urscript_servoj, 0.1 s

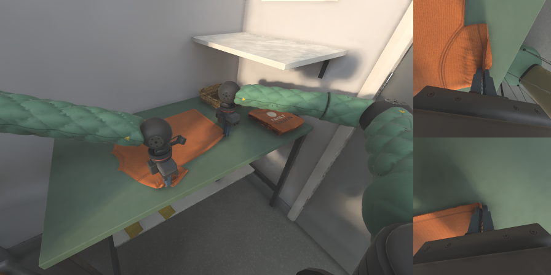R joints 79 61 -82 110 -96 90 -57, 725 -354 16, -1 0 -100, -96 -26 1, 4. L joints 104 25 -111 125 -88 70 23, 541 -39 20, -1 0 -100, -96 -26 1, 4. Torso joints 519. Base. Head -21 38. Camera 142 -34 510, 73 -28 -62, -35 -94 0
servoj([1.3749, 1.0664, -1.4352, 1.9150, -1.6733, 1.5767, -0.9940]) # right
rq_move(245) # right
servoj([1.8100, 0.4322, -1.9299, 2.1895, -1.5338, 1.2293, 0.4084]) # left
rq_move(245) # left
set_torso([0.519])
set_base([0.000, 0.000, 0.0000])
set_head([-0.3610, 0.6590])

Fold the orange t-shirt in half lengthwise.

servoj([1.4034, 1.0631, -1.4605, 1.9100, -1.6546, 1.5827, -0.9936]) # right
rq_move(240) # right
servoj([1.8201, 0.4420, -1.9120, 2.1785, -1.4880, 1.2425, 0.3777]) # left
rq_move(240) # left
set_torso([0.518])
set_base([0.000, 0.000, -0.0003])
